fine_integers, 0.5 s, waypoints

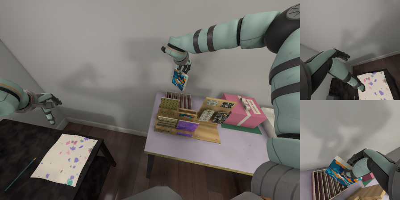R 594 -366 245, 16 -2 -99, 18 -98 5, 10, tips 13 28 104, 18 51 105, 4 51 106. L 515 223 213, 0 0 -100, -100 0 0, 81, tips 13 10 103, 18 -89 104, 3 -89 105. Base. Camera 147 -27 578, 65 -25 -72, -31 -95 4
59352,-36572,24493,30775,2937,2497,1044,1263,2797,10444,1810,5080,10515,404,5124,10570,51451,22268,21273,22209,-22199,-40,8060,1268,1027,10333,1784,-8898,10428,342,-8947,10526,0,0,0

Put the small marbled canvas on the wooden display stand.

56607,-38694,27756,30002,8474,2022,0,1411,4126,10023,1745,4230,10233,366,4649,10356,51426,22253,21298,22222,-22206,-41,8060,1267,1027,10333,1784,-8898,10428,342,-8946,10526,1,-1,0
